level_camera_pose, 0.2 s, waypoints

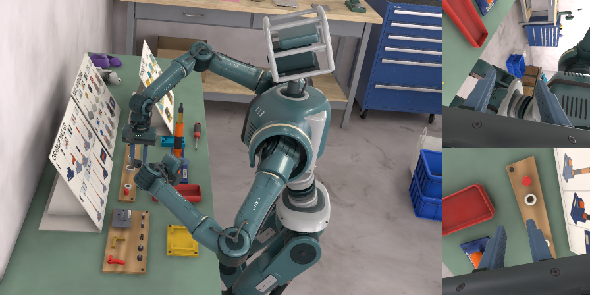R -171 1035 1729, 0 100 0, -100 0 2, 29. L -23 933 1519, 40 37 84, 41 -89 19, 55. Base. Camera 1961, 5 48 87, 99 -11 0
R457759682500600500400500502029 L494733630540537584541411519055 B500500500

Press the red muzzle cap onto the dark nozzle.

R452768675500600500400500504029
